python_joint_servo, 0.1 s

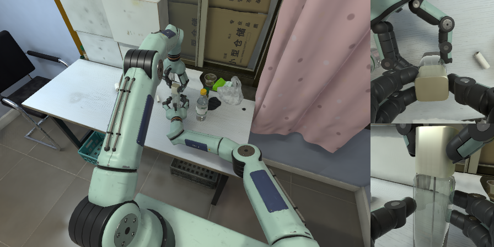R joints -11 113 56 57 2 -65 39, 762 353 86, 91 39 -10, 40 -92 0, 44, tips 0 -33 176, 15 33 178, -15 33 178. L joints 0 60 -20 47 -26 83 -128, 769 356 172, 1 0 -100, 8 100 0, 33, tips 0 28 176, 15 -28 177, -15 -28 178. Torso joints 522. Camera 39 26 852, 58 22 -78, 35 -94 0
right.servo_j([-0.183, 1.978, 0.981, 1.001, 0.033, -1.143, 0.674])
right.gripper.move(0.044)
right.move_thumb(0.000, -0.033, 0.176)
right.move_index(0.015, 0.033, 0.178)
right.move_middle(-0.015, 0.033, 0.178)
left.servo_j([0.007, 1.054, -0.355, 0.818, -0.456, 1.455, -2.237])
left.gripper.move(0.033)
left.move_thumb(0.000, 0.028, 0.176)
left.move_index(0.015, -0.028, 0.177)
left.move_middle(-0.015, -0.028, 0.178)
torso.move(0.522)

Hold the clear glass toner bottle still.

right.servo_j([-0.182, 1.976, 0.982, 1.006, 0.035, -1.146, 0.672])
right.gripper.move(0.029)
right.move_thumb(0.000, -0.003, 0.165)
right.move_index(0.015, 0.008, 0.171)
right.move_middle(-0.015, 0.009, 0.171)
left.servo_j([0.005, 1.053, -0.356, 0.820, -0.461, 1.461, -2.238])
left.gripper.move(0.018)
left.move_thumb(0.000, -0.003, 0.163)
left.move_index(0.015, -0.004, 0.169)
left.move_middle(-0.015, -0.004, 0.170)
